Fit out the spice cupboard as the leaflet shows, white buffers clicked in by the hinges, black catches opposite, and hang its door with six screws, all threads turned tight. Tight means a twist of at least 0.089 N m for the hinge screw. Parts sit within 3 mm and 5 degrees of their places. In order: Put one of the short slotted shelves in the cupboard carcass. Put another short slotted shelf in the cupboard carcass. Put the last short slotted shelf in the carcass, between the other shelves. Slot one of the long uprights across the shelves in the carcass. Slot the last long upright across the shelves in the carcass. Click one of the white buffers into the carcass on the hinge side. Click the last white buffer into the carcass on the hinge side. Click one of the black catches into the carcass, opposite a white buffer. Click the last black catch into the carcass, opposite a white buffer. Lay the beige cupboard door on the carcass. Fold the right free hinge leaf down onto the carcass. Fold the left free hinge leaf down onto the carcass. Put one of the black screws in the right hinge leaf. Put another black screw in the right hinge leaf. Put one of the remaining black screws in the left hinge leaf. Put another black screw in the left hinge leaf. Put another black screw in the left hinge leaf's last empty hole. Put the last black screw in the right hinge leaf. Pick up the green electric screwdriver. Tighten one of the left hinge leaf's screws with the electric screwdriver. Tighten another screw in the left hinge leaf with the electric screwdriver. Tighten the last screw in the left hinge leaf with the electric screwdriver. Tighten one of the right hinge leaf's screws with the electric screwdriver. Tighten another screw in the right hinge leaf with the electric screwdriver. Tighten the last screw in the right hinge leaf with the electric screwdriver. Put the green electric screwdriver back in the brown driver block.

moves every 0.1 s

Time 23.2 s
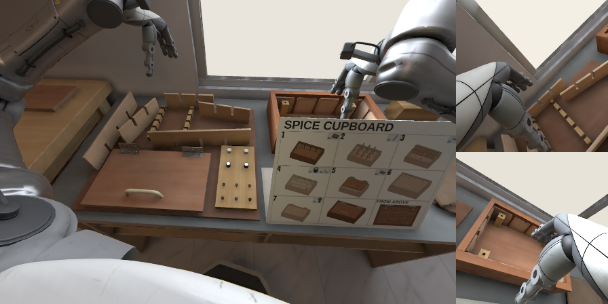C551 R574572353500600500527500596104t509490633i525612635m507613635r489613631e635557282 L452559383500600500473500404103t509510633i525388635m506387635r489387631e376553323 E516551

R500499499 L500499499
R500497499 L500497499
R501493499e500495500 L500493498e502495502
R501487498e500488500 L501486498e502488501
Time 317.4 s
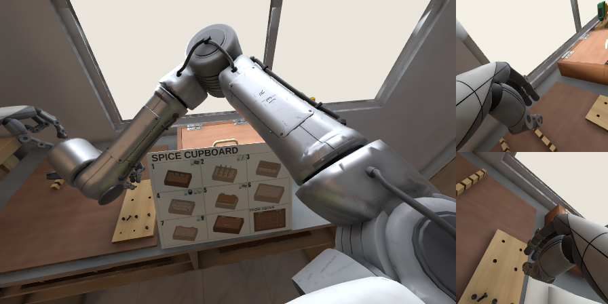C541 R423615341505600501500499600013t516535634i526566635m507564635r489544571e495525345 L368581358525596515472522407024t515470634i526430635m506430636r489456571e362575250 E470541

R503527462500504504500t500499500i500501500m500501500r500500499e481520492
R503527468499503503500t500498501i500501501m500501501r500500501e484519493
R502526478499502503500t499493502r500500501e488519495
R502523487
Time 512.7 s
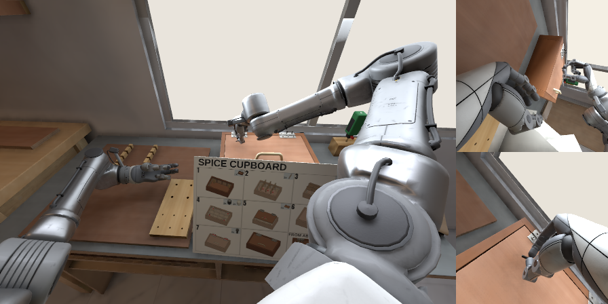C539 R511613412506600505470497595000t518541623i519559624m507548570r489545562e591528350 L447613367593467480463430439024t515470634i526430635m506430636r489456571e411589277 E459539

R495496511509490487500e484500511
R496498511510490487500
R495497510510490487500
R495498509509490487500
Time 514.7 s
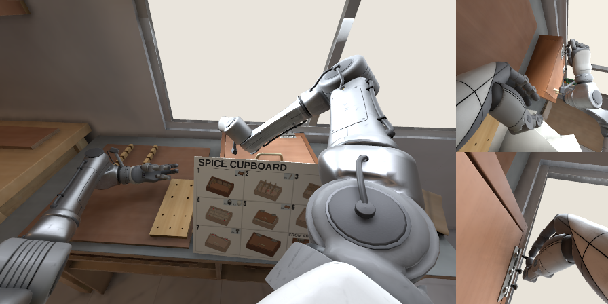C539 R507615436546551573415500553000t518542623i519559624m507548570r489545562e573536362 L447613367593467481463430439024t515470634i526430635m506430636r489456571e411589276 E459539

Rt500507497
Rt500506498i501495498
R500499499t500501500i500497498m500500501
R500500499t500501500m500499502r500500501
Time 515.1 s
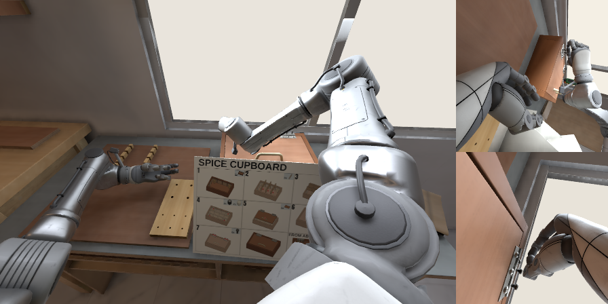C539 R507615436546551573415500553000t519545621i520558624m507548570r489545562e573537362 L447613367593467481463430439024t515470634i526430635m506430636r489456571e411589277 E459539

R499501499t500502499i500497498r500500502
R499501499t500503499i501496498r500500501
Rt500504499
R500500498t500504499m500501499r500500499
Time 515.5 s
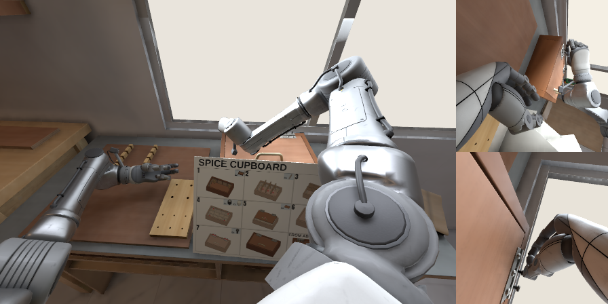C539 R506615436546551573415500553000t519545621i520558623m507547571r489545563e573537362 L447613367593467481463430439024t515470634i526430635m506430636r489456571e411589276 E459539

hold
Rt500501500i500498499
Rm500500501r500500501
Rm500499502r500499502
Rm500499503
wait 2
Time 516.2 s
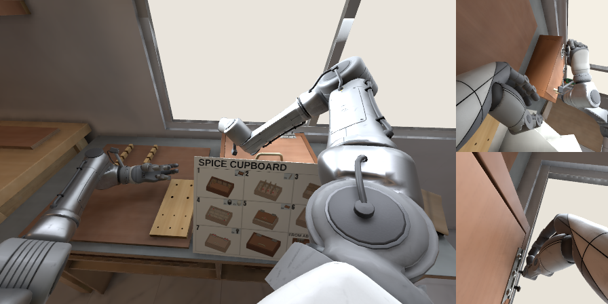C539 R506616436546551573415500553000t519545622i519558624m507547573r489544565e573537362 L447613367593467481463430439024t515470634i526430635m506430636r489456571e411589276 E459539

R500486499t500500499i500499499r500500501
R500474499t499496500i500503500m499500502r500499503
R500469498t498491500i499507500m500498504r500499506
R500474498t499491501i499508500m500498504r500499506e504488496
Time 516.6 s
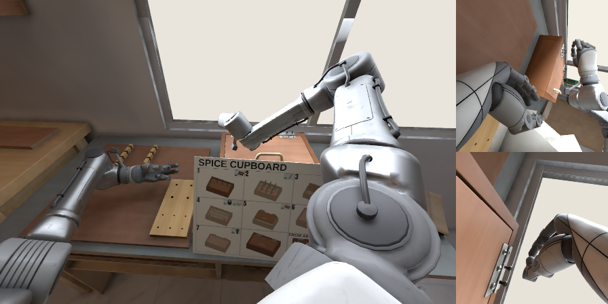C539 R506608436546551573415500553000t518541622i519561623m507546575r489544568e576534360 L447613367593467480463430439024t515470634i526430635m506430636r489456571e411589276 E459539

R500484499m500499504e501492498
R500493499e498497500
Rm500501502
Rm500501501
